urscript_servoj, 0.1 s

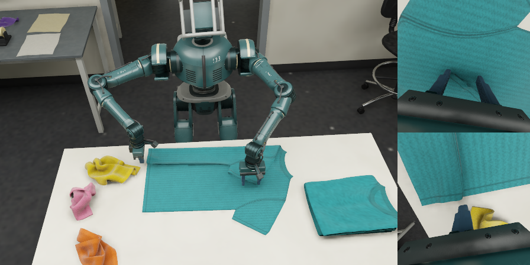R joints 86 67 -106 108 -98 72 -47, 407 -327 833, -1 0 -100, 100 0 -1, 0. L joints 91 27 -116 69 99 -65 41, 571 188 830, 5 -1 -100, 0 -100 1, 60. Torso joints 379. Base. Camera 1665 -31 2281, -70 0 -71, 3 100 -4
servoj([1.4945, 1.1650, -1.8488, 1.8906, -1.7060, 1.2598, -0.8185]) # right
rq_move(255) # right
servoj([1.5967, 0.4661, -2.0265, 1.2053, 1.7354, -1.1261, 0.7076]) # left
rq_move(115) # left
set_torso([0.379])
set_base([0.000, 0.000, 0.0000])

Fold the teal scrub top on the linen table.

servoj([1.5363, 1.1391, -1.8151, 1.8848, -1.6763, 1.3212, -0.7984]) # right
rq_move(220) # right
servoj([1.6344, 0.4850, -2.0188, 1.2316, 1.6730, -1.0767, 0.7396]) # left
rq_move(122) # left
